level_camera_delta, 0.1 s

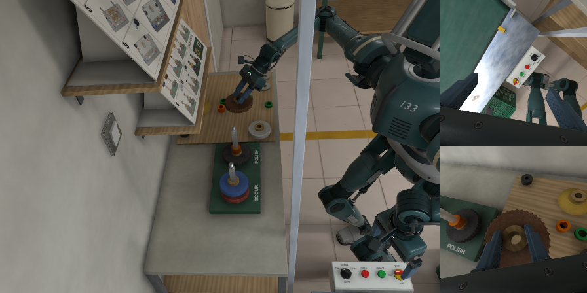R -39 945 1116, -64 71 -29, -41 0 91, 36. L 320 894 413, 0 100 0, -31 0 95, 110. Base. Camera 1906, -9 74 67, 99 12 0

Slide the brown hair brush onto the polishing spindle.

R495467460500497500464 L500500500 B500500500
